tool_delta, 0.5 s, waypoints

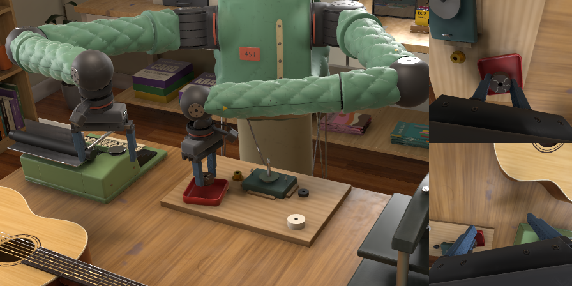R -299 717 1327, 0 100 0, -99 0 15, 110. L -88 874 1466, 1 100 0, -62 1 -78, 41. Camera 949, -4 47 88, 100 7 0

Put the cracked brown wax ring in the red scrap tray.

R500500500500500500500 L498502508499499500460
